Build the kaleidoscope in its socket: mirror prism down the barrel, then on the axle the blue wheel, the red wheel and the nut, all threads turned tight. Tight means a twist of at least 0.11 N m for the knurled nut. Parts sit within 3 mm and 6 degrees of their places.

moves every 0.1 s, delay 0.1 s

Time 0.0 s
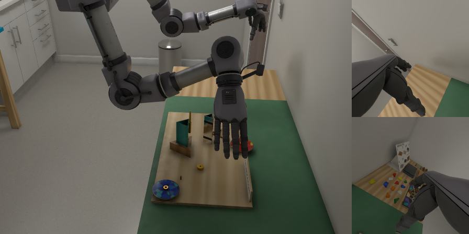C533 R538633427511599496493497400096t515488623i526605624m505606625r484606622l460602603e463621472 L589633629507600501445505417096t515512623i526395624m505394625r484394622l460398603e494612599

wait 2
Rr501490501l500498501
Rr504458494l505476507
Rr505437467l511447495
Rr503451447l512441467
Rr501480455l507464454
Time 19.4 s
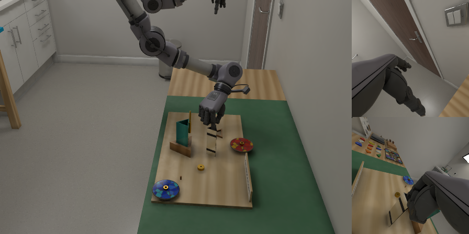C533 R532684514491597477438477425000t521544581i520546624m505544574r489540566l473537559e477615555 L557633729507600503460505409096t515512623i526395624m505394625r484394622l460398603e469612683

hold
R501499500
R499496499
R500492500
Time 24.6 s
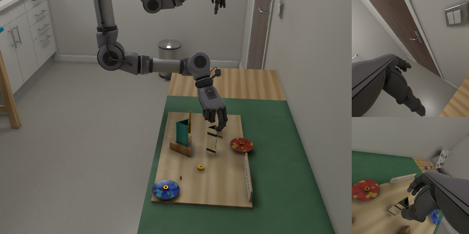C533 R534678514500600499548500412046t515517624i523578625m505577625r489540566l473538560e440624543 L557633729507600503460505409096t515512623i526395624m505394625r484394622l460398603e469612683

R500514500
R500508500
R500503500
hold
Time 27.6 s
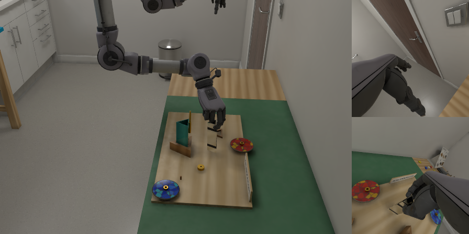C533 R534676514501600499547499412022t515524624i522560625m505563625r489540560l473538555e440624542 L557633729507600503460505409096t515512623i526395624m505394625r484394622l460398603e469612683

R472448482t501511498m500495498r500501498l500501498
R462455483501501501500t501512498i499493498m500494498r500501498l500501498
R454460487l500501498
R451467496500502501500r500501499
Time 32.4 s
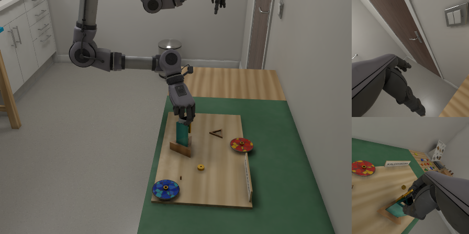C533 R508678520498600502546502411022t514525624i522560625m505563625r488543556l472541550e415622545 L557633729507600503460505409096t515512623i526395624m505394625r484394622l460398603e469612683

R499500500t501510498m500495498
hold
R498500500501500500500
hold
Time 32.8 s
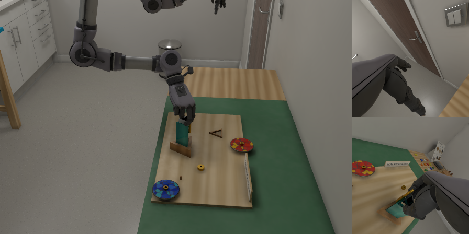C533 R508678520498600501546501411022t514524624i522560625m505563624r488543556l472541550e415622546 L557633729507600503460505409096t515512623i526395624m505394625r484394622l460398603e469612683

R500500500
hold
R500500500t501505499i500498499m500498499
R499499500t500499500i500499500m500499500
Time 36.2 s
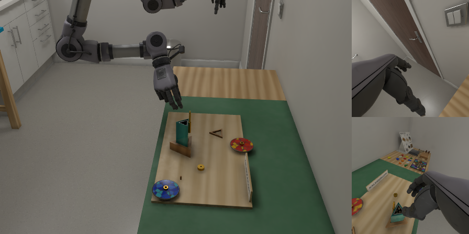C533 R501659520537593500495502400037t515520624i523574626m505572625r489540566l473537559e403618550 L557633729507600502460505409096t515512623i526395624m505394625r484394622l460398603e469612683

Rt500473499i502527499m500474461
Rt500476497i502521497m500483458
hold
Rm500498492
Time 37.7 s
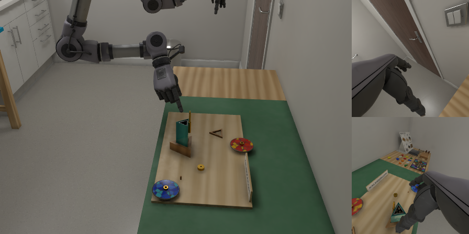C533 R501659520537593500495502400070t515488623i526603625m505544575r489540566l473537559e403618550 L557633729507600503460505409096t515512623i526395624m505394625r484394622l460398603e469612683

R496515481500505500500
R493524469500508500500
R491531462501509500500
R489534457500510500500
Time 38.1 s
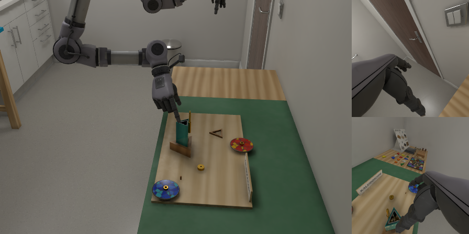C533 R499666511537593497487502401070t515488623i526603625m505544575r489540566l473537559e403617542 L557633729507600502460505409096t515512623i526395624m505394625r484394622l460398603e469612683

R489535454500510500500
R490534453500510500500
R489533452500510500500
R488532451500510500500
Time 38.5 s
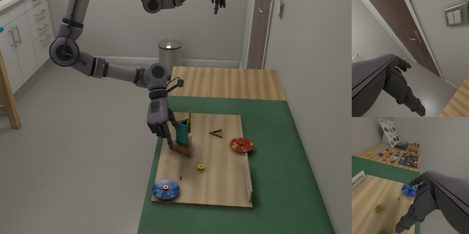C533 R495680492536593493473503404070t515488623i526603625m505544575r489540566l473537559e405613525 L557633729507600502460505409096t515512623i526395624m505394625r484394622l460398603e469612683

R489530453500509500500
R489529455500508500500
R490526458500508500500
R492523468500506500500
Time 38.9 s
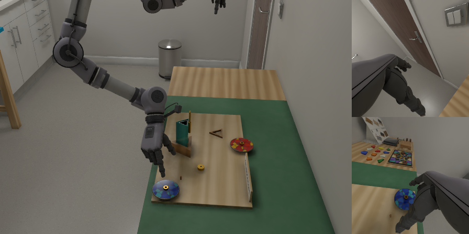C533 R490693472536593489461503408070t515488623i526603625m505544575r489540566l473537559e411611516 L557633729507600502460505409096t515512623i526395624m505394625r484394622l460398603e469612683

R495519480500504500500
R497518492
R499516499
R500511501
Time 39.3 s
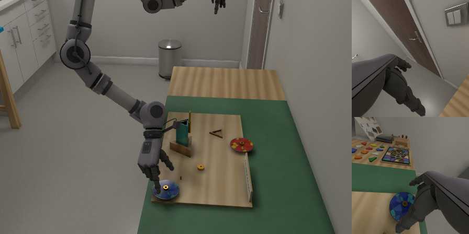C533 R488701464535593487457504410070t515488623i526603625m505544575r489540566l473537559e417612515 L557633729507600503460505409096t515512623i526395624m505394625r484394622l460398603e469612683

hold
hold
hold
hold
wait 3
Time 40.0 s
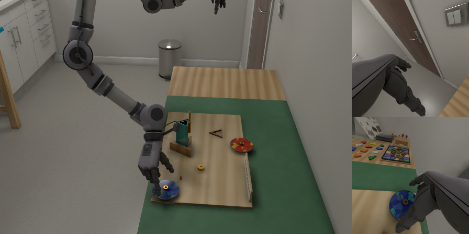C533 R488703465535593487457504410070t515488623i526603625m505544575r489540566l473537559e418614517 L557633729507600502460505409096t515512623i526395624m505394625r484394622l460398603e469612683

R500501500499502500500
R500502500499505500500
R501504500499508500500
R502505500500509500500
R501510500500507501500
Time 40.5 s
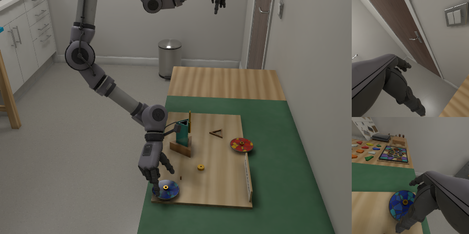C533 R488704464534593484451503413070t515488623i526603625m505544575r489540566l473537559e420615518 L557633729507600503460505409096t515512623i526395624m505394625r484394622l460398603e469612683

R501513500
R500514500500501500500
R500512500
R500508500
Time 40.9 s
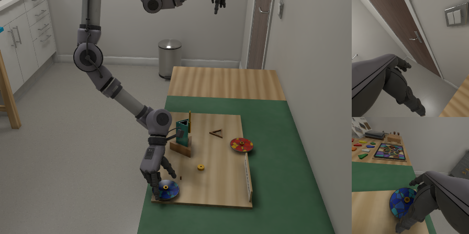C533 R489709464532593482446502416070t515488623i526603625m505544575r489540566l473537559e426617521 L557633729507600503460505409096t515512623i526395624m505394625r484394622l460398603e469612683

R500503500
hold
hold
hold
hold
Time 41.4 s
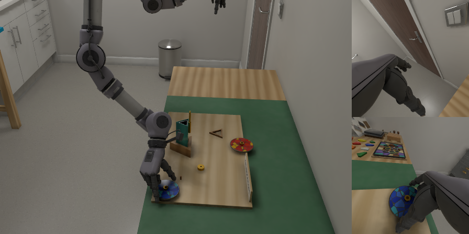C533 R489711464533593482446503416070t515488623i526603625m505544575r489540566l473537559e428618522 L557633729507600502460505409096t515512623i526395624m505394625r484394622l460398603e469612683

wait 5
Rt500507501i500497500
Rt500509501i499495500
Rt500508501i500496500
Rt500502501i500504499
Rt500507502i500501500m500500499l500500499
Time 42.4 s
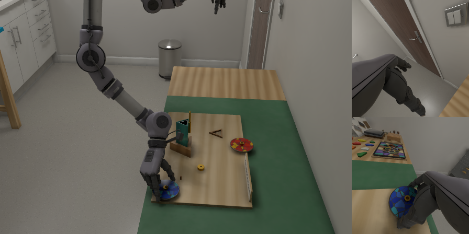C533 R489710464533593482446503416061t515494624i525597627m505544575r489540566l473537559e428618522 L557633729507600503460505409096t515512623i526395624m505394625r484394622l460398603e469612683

Rt501511502i500495501m500500497r500500497l500500498
R500496500t500513501i499490502l500500497
R500486500t500510501m500500497r500500497
R501478503499499500500t501510501i500490502m500500497r500500497l500500498
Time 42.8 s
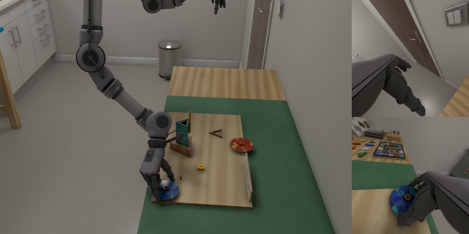C533 R489710464533593482446503416058t514498625i525599626m505544572r489540563l473537557e427617522 L557633729507600503460505409096t515512623i526395624m505394625r484394622l460398603e469612683

R503474512500496500500m500500497l500500498
R506472523500492500500m500500497r500500497l500500498
R509464533500487500500i499490502m500500497r500501497l500500498
R512455539500485500500
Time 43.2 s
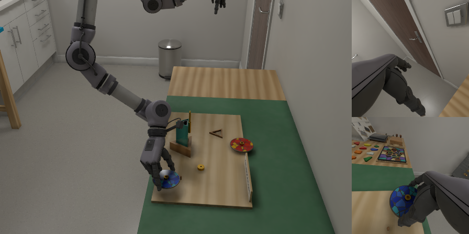C533 R490700469534593483450502413058t514498625i525599626m505544568r489540560l473537555e418615519 L557633729507600502460505409096t515512623i526395624m505394625r484394622l460398603e469612683

R513451540500484500500t502510501m500500497r500501498l500501498
R515449540500484500500
R517449540500483500500m500500497r500501498
R519452543501483500500m500501498l500501499
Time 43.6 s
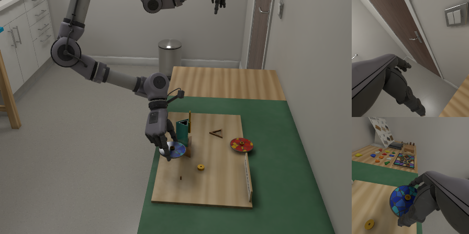C533 R495680486536593491471502404058t514498625i525599626m505544565r488542557l473538552e407611519 L557633729507600502460505409096t515512623i526395624m505394625r484394622l460398603e469612683

R522458547501483500500
R523469551500484500500
R524483553500485499500r500501500l500501499
R522495549500487499500
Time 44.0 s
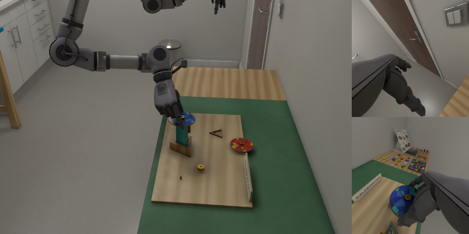C533 R503663505537593500494502400058t515498625i525599626m505545563r488542556l472539552e405615529 L557633729507600503460505409096t515512623i526395624m505394625r484394622l460398603e469612683

R515504533500491500500
R508507518500495500500
R502505506
hold
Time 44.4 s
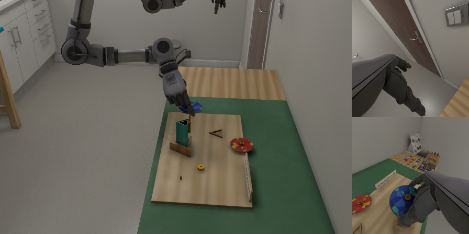C533 R510663520537593504507502400059t515498625i525599626m505545563r488543556l472540551e408620547 L557633729507600503460505409096t515512623i526395624m505394625r484394622l460398603e469612683

R500500500
R500500500501500500500
hold
hold
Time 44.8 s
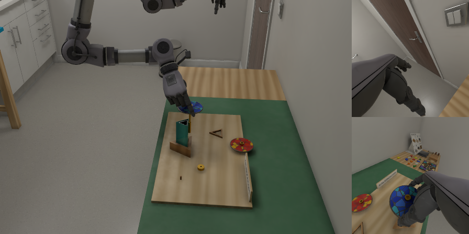C533 R510664520537593505508502400059t515498625i525599626m505545563r488543556l472540551e408620547 L557633729507600503460505409096t515512623i526395624m505394625r484394622l460398603e469612683

R500501500
R500503500
R500505501
R500506501
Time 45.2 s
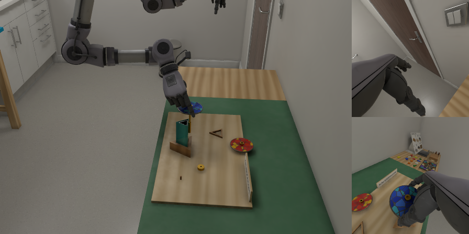C533 R510664521537593505508503400059t515498625i525599626m505545563r488543556l472540551e408620547 L557633729507600503460505409096t515512623i526395624m505394625r484394622l460398603e469612683

R500506500
R500505500
R500505500
R500506500
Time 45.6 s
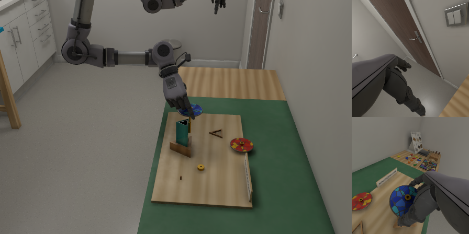C533 R510667521537593505508503400059t515498625i525599626m505545563r488543556l472540551e408620548 L557633729507600502460505409096t515512623i526395624m505394625r484394622l460398603e469612683

R500505500
hold
hold
hold
R500506500
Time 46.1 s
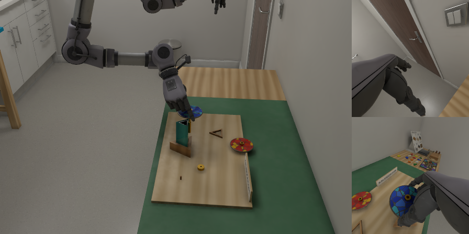C533 R510669521537593505507503400059t515498625i525599626m505545563r488543556l472540551e408620548 L557633729507600503460505409096t515512623i526395624m505394625r484394622l460398603e469612683

R501513500
R500518500
R500517500
R500514500
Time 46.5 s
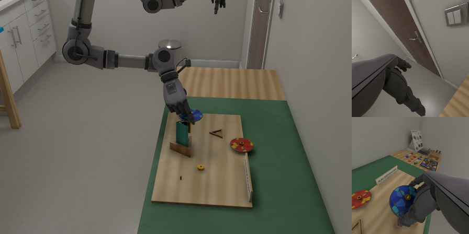C533 R510673521537593505508503400059t515498625i525599626m505545563r488543556l472540551e409620548 L557633729507600503460505409096t515512623i526395624m505394625r484394622l460398603e469612683

R501510500
R500505500
hold
hold
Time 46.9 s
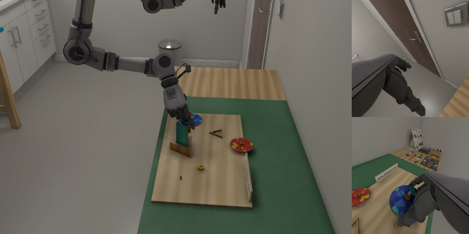C533 R510677521537593505507503400059t515498625i525599626m505545563r488543556l472540551e410620548 L557633729507600503460505409096t515512623i526395624m505394625r484394622l460398603e469612683

Rt501505501i500495501
R500499500t500501500i500499500
R500497500t500499500i500501500
R500496500
R500494500t500499500i500501500
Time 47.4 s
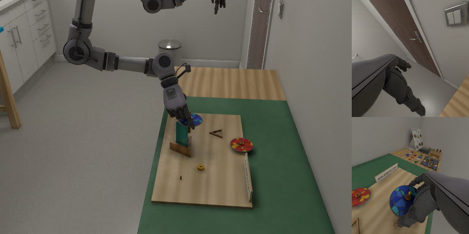C533 R510677521537593505507503400061t514497625i525600626m505545563r488543556l472540551e409620548 L557633729507600503460505409096t515512623i526395624m505394625r484394622l460398603e469612683

R500491500t500499500
R500481500t500495499i500502499m500500502r500499502l500499501
R500471500t500493499i500503499m500499506r500499505l500499504
R503471500t501493499m500500506r500499505l500499505
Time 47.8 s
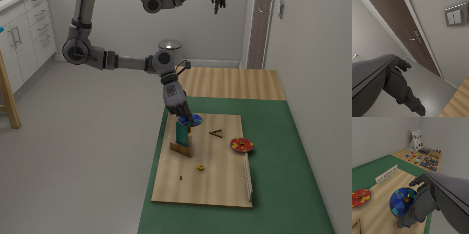C533 R510673521537593505508503400063t514495624i525601626m505545563r488543556l472540551e409620548 L557633729507600502460505409096t515512623i526395624m505394625r484394622l460398603e469612683

R508478500500499500500m500500506r500499505l500499505
R522491499i500503499m500500505r500499504l500499504
R537501498500498500500i500503499m500499504r500498504l500499503
R550511499500497500500r500499503
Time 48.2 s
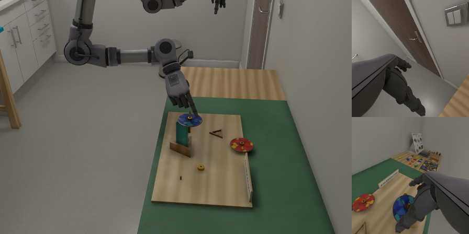C533 R514664521537593506508503400070t515488623i526602626m505544571r489541563l473538557e412621547 L557633729507600503460505409096t515512623i526395624m505394625r484394622l460398603e469612683

R555517500500496500500m500500501l500500501
R555525502500497500500m500500501l500500501
R551532503500497499500
R546541507500496499500
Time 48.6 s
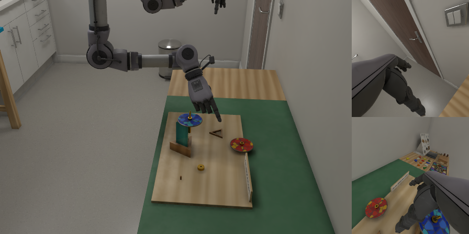C533 R535670521536593507513503401071t515488623i526604625m505544574r489540566l473538559e432625548 L557633729507600503460505409096t515512623i526395624m505394625r484394622l460398603e469612683

R541546509500496500500
R539546510500496500500
R537541509500496499500
R528533506
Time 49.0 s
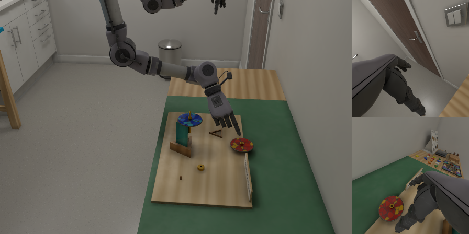C533 R553688524536593509518503402071t515488623i526604625m505543574r489540566l473538560e452623552 L557633729507600503460505409096t515512623i526395624m505394625r484394622l460398603e469612683

R518526504500498500500
R508521502
R502520501
R499512500
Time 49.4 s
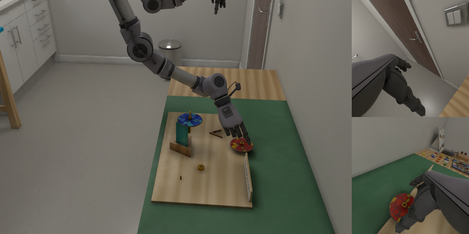C533 R562699526536593510521502402071t515488623i526604625m505543574r489540566l473538560e466619554 L557633729507600503460505409096t515512623i526395624m505394625r484394622l460398603e469612683

R499504500
hold
hold
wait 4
R500506500
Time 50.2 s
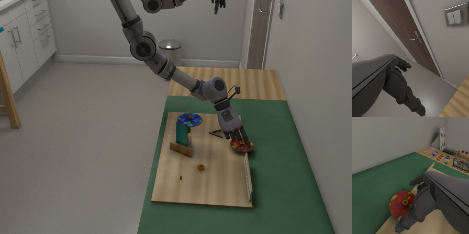C533 R562703526536593510521503402071t515488623i526604625m505543574r489540566l473538560e468619554 L557633729507600502460505409096t515512623i526395624m505394625r484394622l460398603e469612683

R501511500
R502514499
R502514499
R501513499
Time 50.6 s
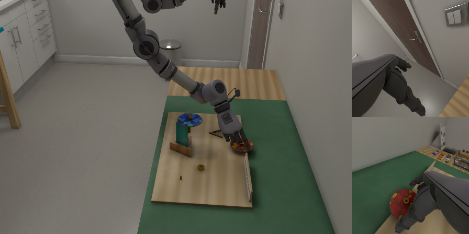C533 R562706526536593510521502402071t515488623i526604625m505543574r489540566l473538560e472617553 L557633729507600503460505409096t515512623i526395624m505394625r484394622l460398603e469612683

R500511500
hold
R500502500
hold
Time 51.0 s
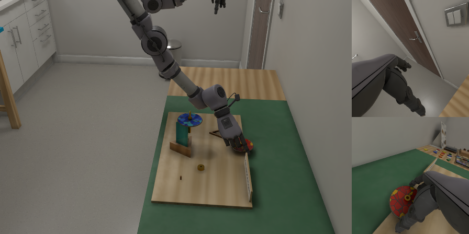C533 R562711525536593510521502402071t515488623i526604625m505543574r489540566l473538560e479614553 L557633729507600503460505409096t515512623i526395624m505394625r484394622l460398603e469612683

hold
hold
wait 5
Rt500506502i500498501
Rt500509502i500495501
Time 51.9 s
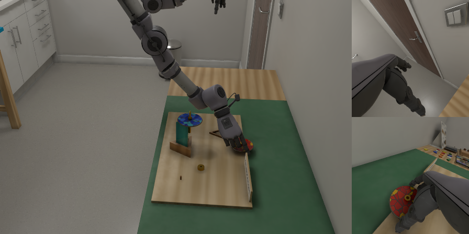C533 R562711525536593510521503402070t515488623i526604625m505543574r489540566l473538560e479613553 L557633729507600503460505409096t515512623i526395624m505394625r484394622l460398603e469612683

Rt500508501
Ri500496500
Rt500497500i500496500
Rt500502501i500497501
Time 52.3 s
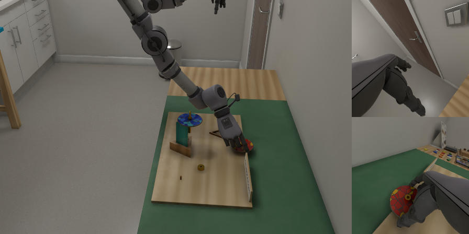C533 R562711525536593510521503402060t515496624i525599626m505543574r489540566l473538560e479614553 L557633729507600503460505409096t515512623i526395624m505394625r484394622l460398603e469612683

R500500500t500509502i500495502m500500497r500500498l500500498
Rt500514502i499490502r500500497
R500498499t500511501m500500497r500500497l500500497
R500490499i499489501m500500497r500500497
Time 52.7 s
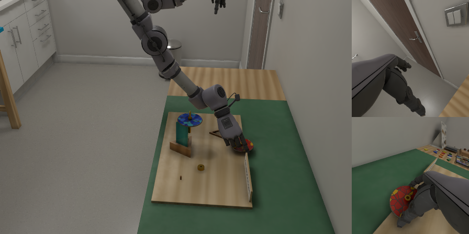C533 R562711526536593510521503402059t515497625i525597627m505543572r489540563l473538558e479614553 L557633729507600503460505409096t515512623i526395624m505394625r484394622l460398603e469612683

R498480500m500500497r500500497l500500498
R492475502t502510501m500500497r500500497l500500498
R485471503500499500500m500500497r500501497l500500498
R477464503500498500500
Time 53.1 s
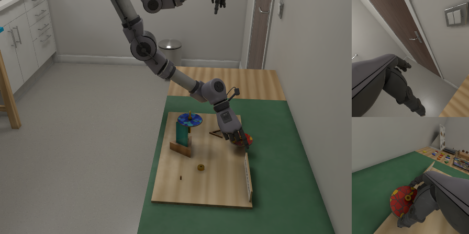C533 R560703526536593510521503402058t514496625i525596626m505544568r489540560l473538555e469619553 L557633729507600502460505409096t515512623i526395624m505394625r484394622l460398603e469612683

R472457503500497499500m500500497r500501497l500501498
R468451502500497499500
R466449499500497500500
R463448496500497500500m500501498r500501499l500501498
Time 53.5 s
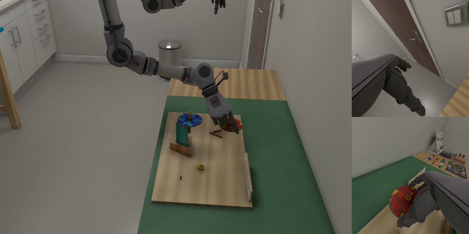C533 R548685527536593512525503403058t515496625i525596626m505544565r488542557l473539553e447624552 L557633729507600502460505409096t515512623i526395624m505394625r484394622l460398603e469612683

R460451493500496500500
R455458490
R450465487500497499500
R446477487500497499500
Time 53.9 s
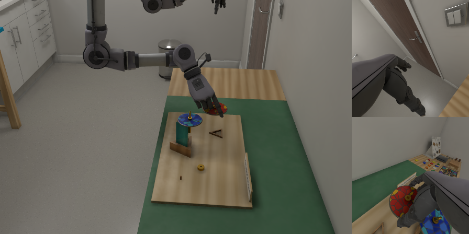C533 R530666524535593514529503404059t515496625i525596626m505545563r488543556l472539551e427624547 L557633729507600502460505409096t515512623i526395624m505394625r484394622l460398603e469612683

R447489489500497500500
R461500493
R476506496500499500500
R491506499
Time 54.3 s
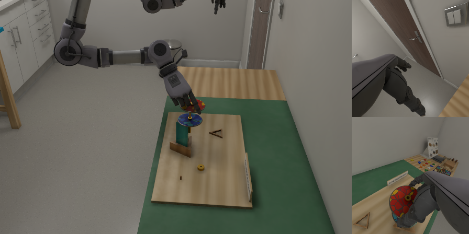C533 R511663520535593515533503406059t515496625i525596626m505545563r488543556l472539551e405617537 L556633729507600502460505409096t515512623i526395624m505394625r484394622l460398603e469612683

hold
hold
R501500499
hold
R501502500499500500500
